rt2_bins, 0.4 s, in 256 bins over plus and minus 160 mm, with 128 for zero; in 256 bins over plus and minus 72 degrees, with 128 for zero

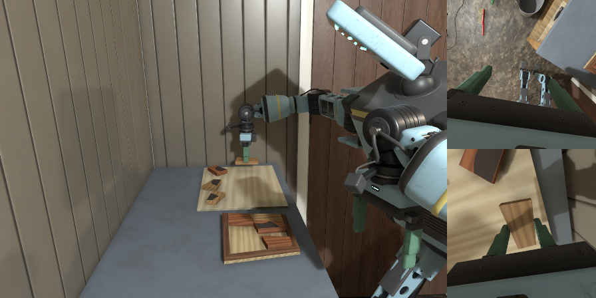R 287 -713 70, 1 -1 -100, -42 -91 0, 48. L 374 217 204, 0 0 -100, 0 -100 0, 110. Base. Camera 784 650 545, -26 -92 -28, -96 29 -4

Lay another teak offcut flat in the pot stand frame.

0 155 200 135 129 128 131 166 128 128 128 128 128 128 0 128 128 128
